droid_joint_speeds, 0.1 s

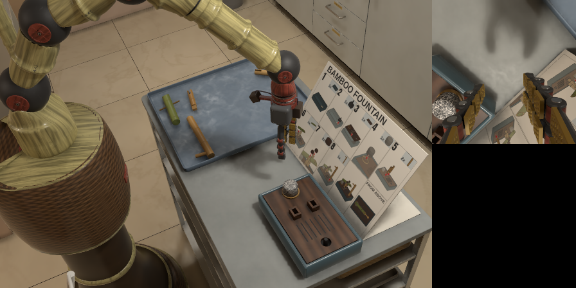R joints 6 34 25 77 0 43 21, 690 -65 128, 0 -1 -100, 45 89 -1, 54. Torso joints 365. Base. Camera 514 -993 1135, -1 70 -72, 99 -10 -12

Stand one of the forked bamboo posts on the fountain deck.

[-0.41, 0.00, 0.01, -0.01, 0.01, -0.02, 0.37, 0.71, 0.000, 0.000, 0.000, 0.00]
